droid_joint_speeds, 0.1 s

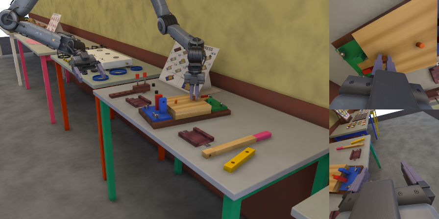R joints -18 45 -43 118 41 -28 27, 415 -250 1050, 89 1 -46, 1 -100 -1, 94. L joints 26 5 -8 54 -37 -77 -4, 541 215 906, -1 1 -100, -71 -71 0, 14. Torso joints 666. Base. Camera 1625 -665 1407, -78 50 -38, 55 84 0

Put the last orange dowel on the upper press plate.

[0.00, 0.00, 0.00, 0.00, 0.00, 0.00, 0.00, 0.00, 0.00, 0.00, 0.00, 0.00, 0.00, 0.00, 0.00, 0.73, 0.000, 0.000, 0.000, 0.00]
